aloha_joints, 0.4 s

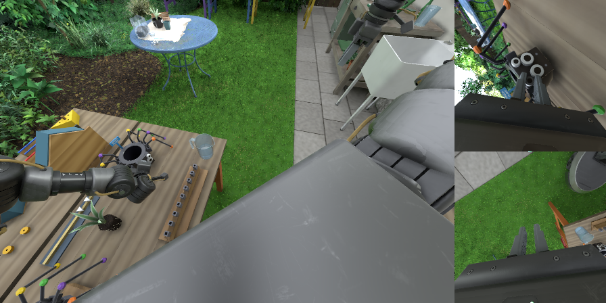R joints -15 129 -16 76 -56 48 -119, 394 -704 426, 12 7 -99, -54 84 0, 16. L joints 81 12 -138 100 -24 -73 -149, 593 135 86, 85 -1 -53, -41 62 -67, 17. Torso joints 835. Base. Camera 109 -36 717, 46 -28 -84, -51 -86 0
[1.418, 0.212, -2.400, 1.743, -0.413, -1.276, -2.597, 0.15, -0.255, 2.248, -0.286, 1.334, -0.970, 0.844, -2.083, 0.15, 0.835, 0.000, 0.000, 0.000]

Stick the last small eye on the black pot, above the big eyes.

[1.413, 0.217, -2.388, 1.734, -0.422, -1.273, -2.598, 0.14, -0.257, 2.248, -0.284, 1.334, -0.970, 0.844, -2.082, 0.15, 0.835, 0.000, 0.000, 0.000]
